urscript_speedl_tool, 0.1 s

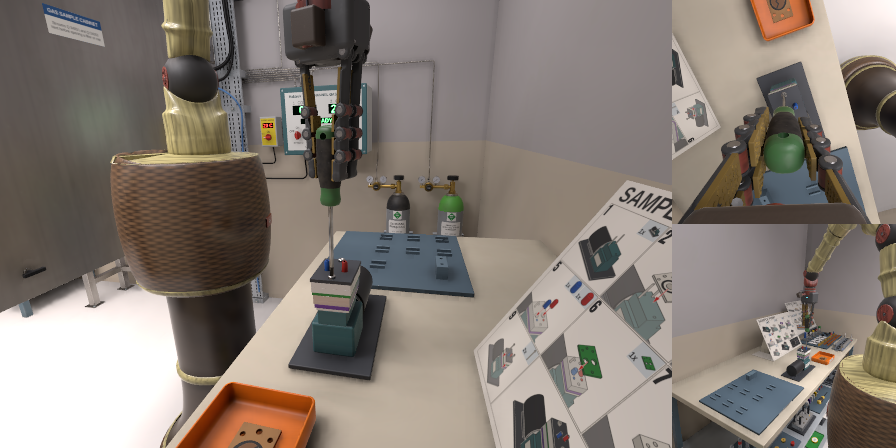R -9 43 431, -1 100 0, -85 0 52, 30. Camera 336, -1 28 96, 100 3 0

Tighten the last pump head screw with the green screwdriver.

speedl(in_tool([0.000, 0.000, 0.000, 0.00, 0.00, 0.00]), a=5)
rq_move(255)
